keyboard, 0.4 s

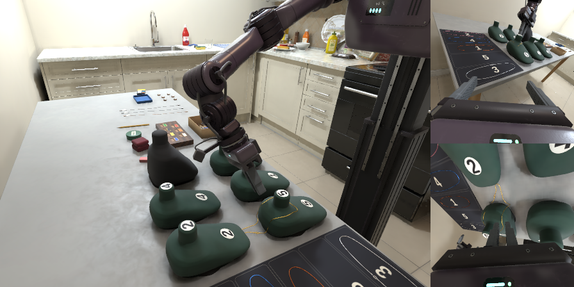R 112 374 502, 49 85 -20, -25 35 90, 13. L 466 408 336, -90 36 25, 19 -21 96, 110. Camera 1247, 1 45 89, 100 -2 0

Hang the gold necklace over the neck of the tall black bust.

R> d12 f23 s7 i1
